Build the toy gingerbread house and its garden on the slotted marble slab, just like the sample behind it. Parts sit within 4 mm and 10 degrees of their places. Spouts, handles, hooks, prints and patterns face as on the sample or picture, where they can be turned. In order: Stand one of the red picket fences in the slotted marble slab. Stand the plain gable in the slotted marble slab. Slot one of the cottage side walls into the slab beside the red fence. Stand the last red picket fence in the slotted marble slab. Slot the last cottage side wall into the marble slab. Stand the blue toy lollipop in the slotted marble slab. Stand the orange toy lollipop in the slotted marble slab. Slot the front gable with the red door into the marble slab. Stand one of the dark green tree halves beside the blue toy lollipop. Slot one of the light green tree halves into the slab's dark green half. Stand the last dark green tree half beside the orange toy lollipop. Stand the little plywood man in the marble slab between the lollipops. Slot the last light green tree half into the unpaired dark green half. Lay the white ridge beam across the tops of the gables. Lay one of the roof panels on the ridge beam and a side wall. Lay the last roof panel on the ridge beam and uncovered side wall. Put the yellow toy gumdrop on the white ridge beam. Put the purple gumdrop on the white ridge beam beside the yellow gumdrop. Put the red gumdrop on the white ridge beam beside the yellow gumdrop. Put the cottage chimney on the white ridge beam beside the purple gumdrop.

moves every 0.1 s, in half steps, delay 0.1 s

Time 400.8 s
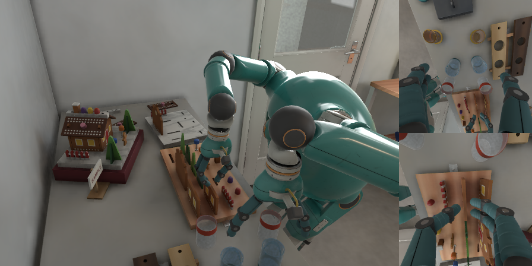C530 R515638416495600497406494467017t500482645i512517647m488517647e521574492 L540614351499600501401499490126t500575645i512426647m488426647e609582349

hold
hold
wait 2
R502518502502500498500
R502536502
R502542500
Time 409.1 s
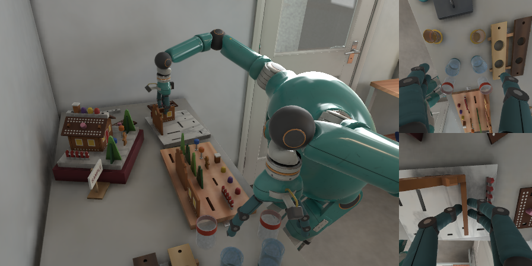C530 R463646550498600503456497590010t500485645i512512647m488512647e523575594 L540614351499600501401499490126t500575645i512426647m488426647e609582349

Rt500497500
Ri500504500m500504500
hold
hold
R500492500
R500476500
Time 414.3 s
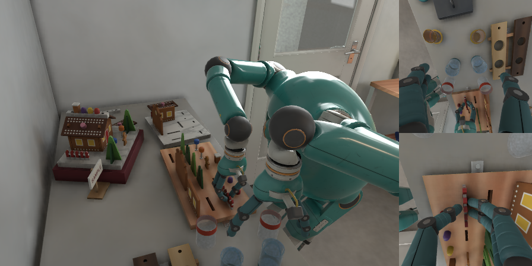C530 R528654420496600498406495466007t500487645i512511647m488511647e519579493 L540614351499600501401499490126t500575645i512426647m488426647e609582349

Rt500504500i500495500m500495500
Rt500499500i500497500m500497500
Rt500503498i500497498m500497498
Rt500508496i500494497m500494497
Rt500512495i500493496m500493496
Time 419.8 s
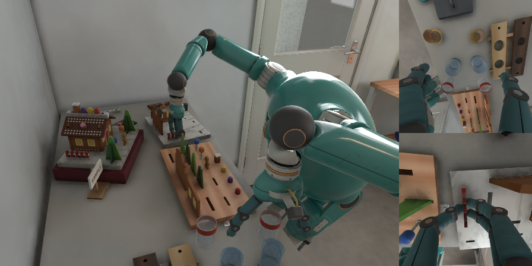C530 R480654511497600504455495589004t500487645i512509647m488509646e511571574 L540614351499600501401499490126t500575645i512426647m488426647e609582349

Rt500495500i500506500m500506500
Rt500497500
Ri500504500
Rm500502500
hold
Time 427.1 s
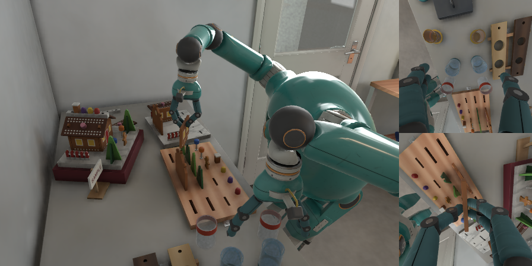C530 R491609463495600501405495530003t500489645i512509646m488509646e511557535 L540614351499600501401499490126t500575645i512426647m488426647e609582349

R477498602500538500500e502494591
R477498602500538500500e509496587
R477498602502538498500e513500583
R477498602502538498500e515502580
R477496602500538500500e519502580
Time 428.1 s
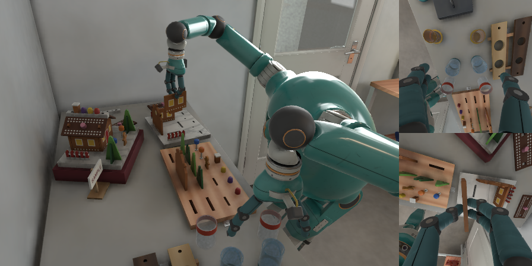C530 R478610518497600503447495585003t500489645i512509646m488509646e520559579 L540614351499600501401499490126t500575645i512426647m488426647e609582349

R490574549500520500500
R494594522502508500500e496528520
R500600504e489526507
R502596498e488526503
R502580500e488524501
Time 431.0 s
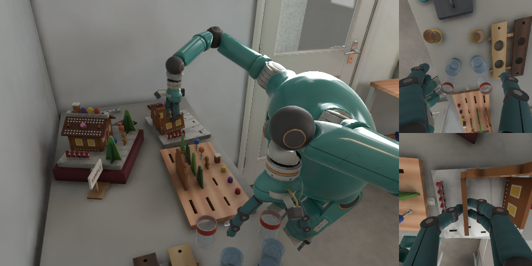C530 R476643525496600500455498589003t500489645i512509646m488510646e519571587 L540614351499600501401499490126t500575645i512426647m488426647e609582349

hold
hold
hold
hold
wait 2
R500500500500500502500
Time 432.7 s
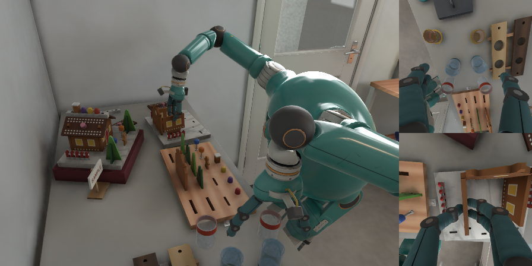C530 R476642525486599495456499590003t500489645i512509646m488510646e523571592 L540614351499600501401499490126t500575645i512426647m488426647e609582349

R502502500498500506500
R500502500
R500506500
R500510500
R500514500i500489495m500491497
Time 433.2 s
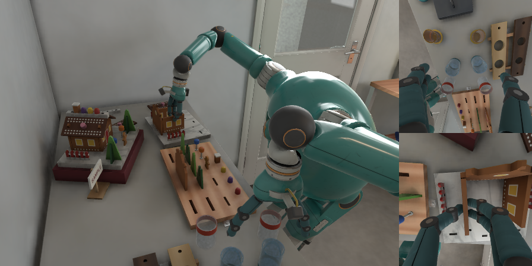C530 R476643525484598494456499590003t500489645i512509646m488510646e523572593 L540614351499600501401499490126t500575645i512426647m488426647e609582349

R500514500
R500512500
hold
R502502500
hold
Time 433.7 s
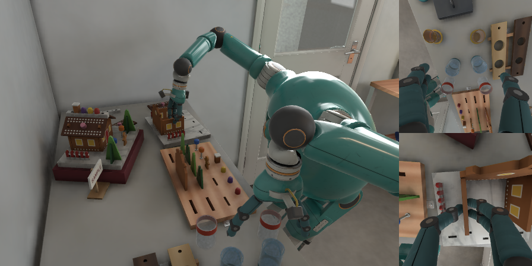C530 R476645525484598494456499590004t500489645i512510646m488510646e523572592 L540614351499600501401499490126t500575645i512426647m488426647e609582349

hold
R500502500t500509496i500492496m500493497
Rt500503499i500497499m500497499
Rt500499500i500501500m500501500
Rt500498500i500502500m500502500
Rt500497500i500503500m500504500
Rt500496500i500504500m500504500
Rt500495500i500505500m500505500
hold
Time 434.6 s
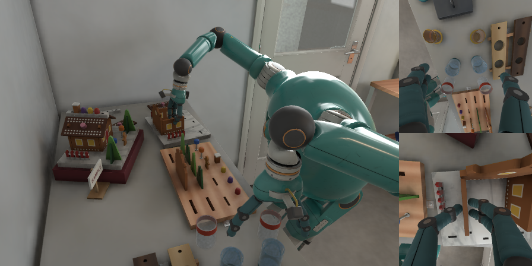C530 R477645525484599494456499590014t500483645i512515646m488515646e523572592 L540614351499600501401499490126t500575645i512426647m488426647e609582349

Ri500503500
hold
R500498500
R500484500
R502466498t500496500i500504500m500504500
R511450483502496498500e503476488
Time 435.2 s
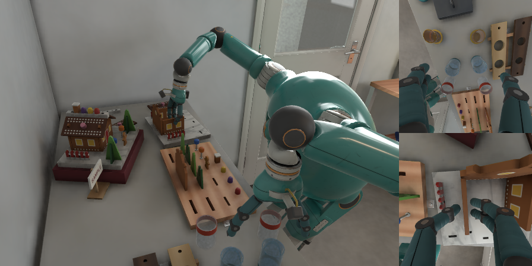C530 R477642525484598494456499590018t500481645i512517646m488517646e523572593 L540614351499600501401499490126t500575645i512426647m488426647e609582349

R527444462504492496500m500504500
R546464436508486495500i500502500
R559490417511482493500
R564510409511480491500
R564518409511480491500e459480412
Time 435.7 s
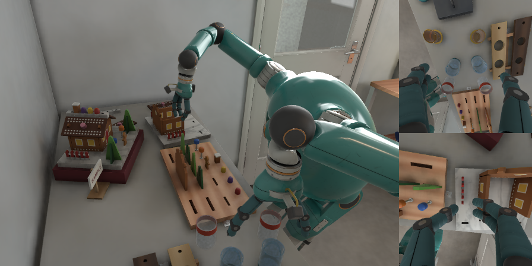C530 R488635510489599499446495584025t500478645i512521647m488521647e517565579 L540614351499600500401499490126t500575645i512426647m488426647e609582349

R561524417511480493500e466482409
R554524426508482495500
R538528449506488495500
R520526472
R507518489500498498500
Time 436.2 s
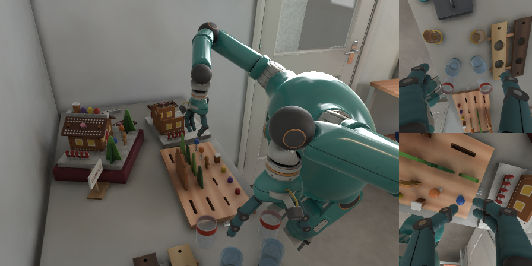C530 R502642491494600506434492574026t500478645i512521647m488521647e510563560 L540614351499600501401499490126t500575645i512426647m488426647e609582349

R502506498
hold
hold
hold
R500514500
R500528500500500502500
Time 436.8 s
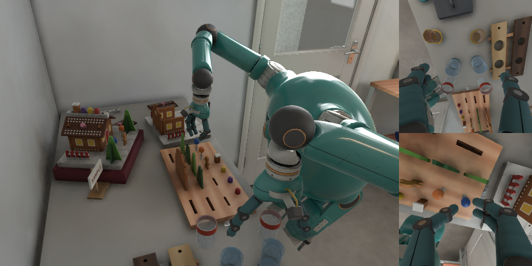C530 R502643491494600506433492574026t500478645i512521647m488521647e509564560 L540614351499600501401499490126t500575645i512426647m488426647e609582349

R500532500
R500526500
R500516500
hold
hold
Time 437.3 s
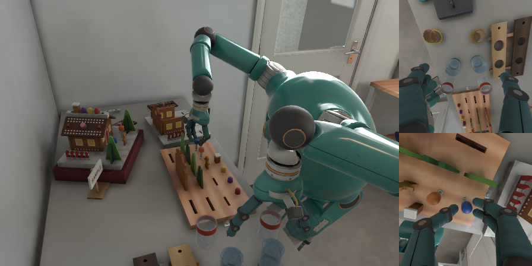C530 R502649491494600506433491574026t500478645i512521647m488521647e508567559 L540614351499600501401499490126t500575645i512426647m488426647e609582349

Rt500504500i500496500m500496500
Ri500495500m500495500
Rt500504500
Rt500504500i500495500m500495500
Rt500504500i500495500m500495500
Rt500504500i500495500m500495500
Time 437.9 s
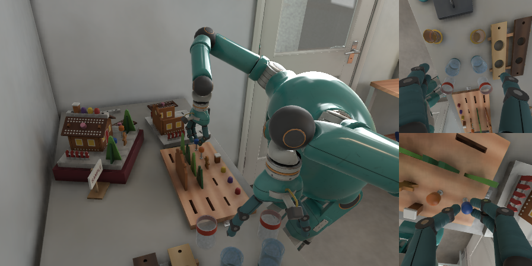C530 R502649491494600506433491574014t500484645i512515647m488515647e508567559 L540614351499600501401499490126t500575645i512426647m488426647e609582349

Rt500499500i500498500m500499500
Rt500504499i500497499m500497499
Rt500508497i500495498m500495498
Rt500512495i500493497m500493497
Ri500493497m500493497
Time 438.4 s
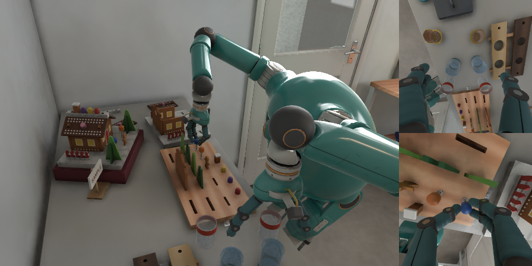C530 R502649491494600506433491574012t500485645i512514647m488514647e508567559 L540614351499600501401499490126t500575645i512426647m488426647e609582349

R500490500t500511496i500491497m500491497
R500478504
R498472520500498500500
R496474542500496500500t500510496m500492497e520484544
R494480568500494500500
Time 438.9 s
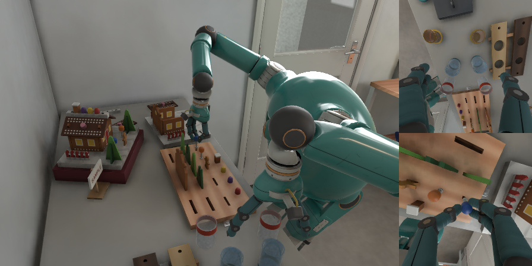C530 R502645494494600506433492573010t500485645i512513647m488513646e510564564 L540614351499600501401499490126t500575645i512426647m488426647e609582349

R493488588500494498500
R492494596502494498500
R492496598502492500500
R492496598500492500500
R492498596500494500500
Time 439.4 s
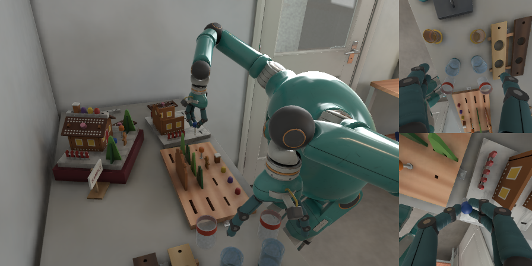C530 R499642521493600505428492568010t500485645i512513647m488513646e522568589 L540614351499600501401499490126t500575645i512426647m488426647e609582349

R493504588502494500500e554516569
R494508576502494500500
R494514550
R498518528
R499512510502498500500
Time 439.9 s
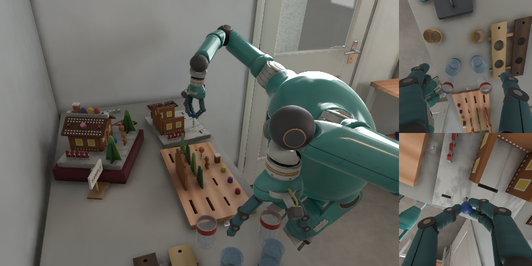C530 R498644537493600505425491566010t500485645i512513647m488513646e533572602 L540614351499600501401499490126t500575645i512426647m488426647e609582349

R500504502
R500500500500500500500
hold
hold
hold
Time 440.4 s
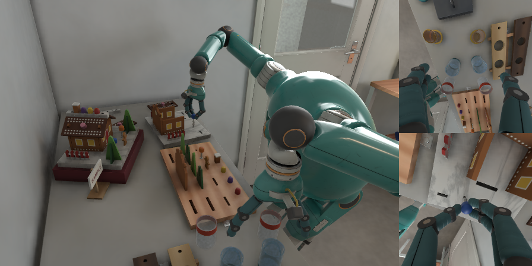C530 R498645538493600505425491565010t500485645i512513647m488513646e533573602 L540614351499600501401499490126t500575645i512426647m488426647e609582349

hold
R498508500
R498516500
R500518500
R500518500
R500512500i500490496m500494498
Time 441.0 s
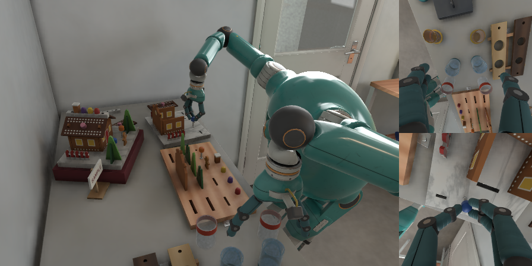C530 R497649538493600505425491565010t500486645i512514647m488512646e532574601 L540614351499600501401499490126t500575645i512426647m488426647e609582349

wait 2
Rt500508497i500492497m500495498
Rt500503499i500497499m500498499
Rt500499500i500501500m500501500
Rt500498500i500502500m500502500
Rt500497500i500503500m500503500
Rt500496500i500504500m500504500
Rt500495500i500505499m500506500
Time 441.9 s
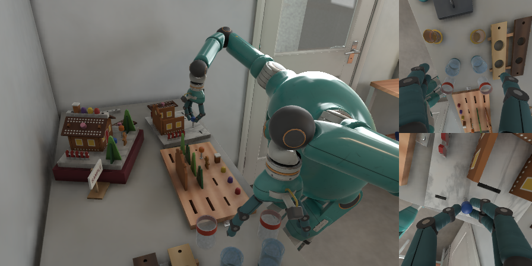C530 R497649538493600505425491565017t500482645i512517647m488515646e532574601 L540614351499600501401499490126t500575645i512426647m488426647e609582349

Rt500497500
Ri500502499
hold
R500498500
R500486500
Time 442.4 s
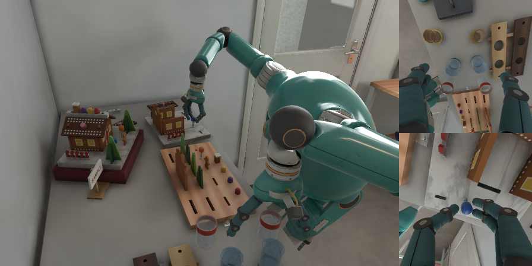C530 R497649538493600505425491565024t500479645i512520646m488520646e532574601 L540614351499600501401499490126t500575645i512426647m488426647e609582349

R500472496t500499500m500501500
R504464474500496500500
R508464449500494500500
R510474425500490500500t500499500e460468446
R512484409500488500500
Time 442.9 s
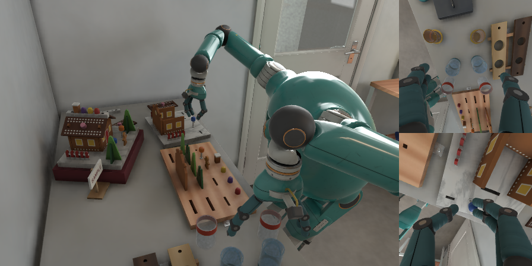C530 R499641528493600505422491562025t500478645i512520646m488521646e527569595 L540614351499600500401499490126t500575645i512426647m488426647e609582349

R514492401500488500500
R517496399500488500500
R517498399500488500500e453480410
R517496399498488500500e462480406
R517498399498486500500e468486405
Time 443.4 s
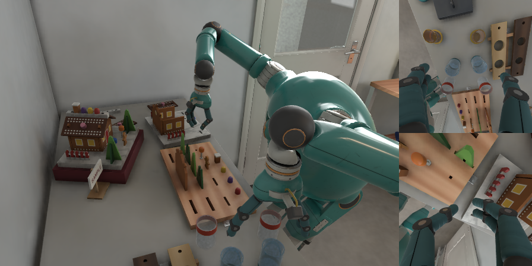C530 R504639498492600505415491551026t500478645i512520646m488521646e514563571 L540614351499600500401499490126t500575645i512426647m488426647e609582349

R514500401498486500500e472494405
R514504409500488500500e477498412
R513506421500490500500e485500420
R509514447
R505518470498496500500
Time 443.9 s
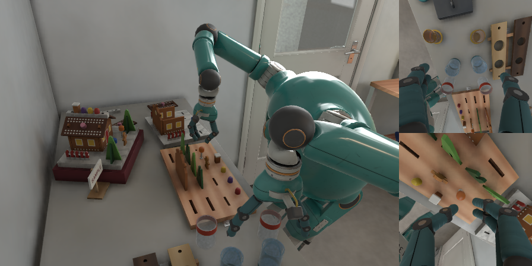C530 R507641478492600504411491544026t500478645i512520646m488521646e508562548 L540614351499600501401500490126t500575645i512426647m488426647e609582349

R501512488
hold
hold
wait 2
R500514502
R500528502
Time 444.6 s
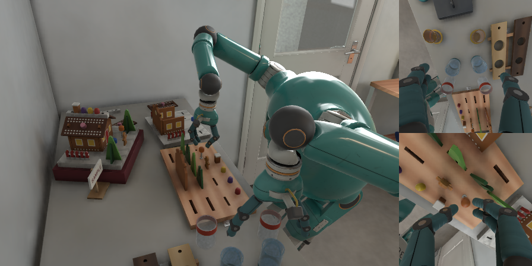C530 R508643477492600503410492543026t500478645i512520646m488521646e507564547 L540614351499600501401499490126t500575645i512426647m488426647e609582349

R500534500
R500528500
R502516500
hold
hold
